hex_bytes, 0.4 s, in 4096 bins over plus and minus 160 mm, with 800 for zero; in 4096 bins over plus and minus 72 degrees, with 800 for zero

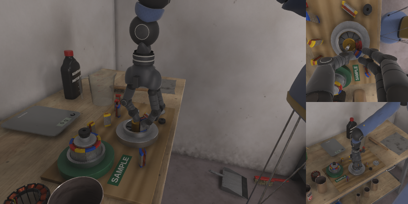R -15 299 503, 2 100 2, 92 -1 -38, 15, tips 0 -20 176, 15 22 178, -15 14 176. Camera 399, 3 43 90, 100 -7 0

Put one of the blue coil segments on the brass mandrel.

7F87FE86D800800800FF780080980E8007F17FD8007F17FE
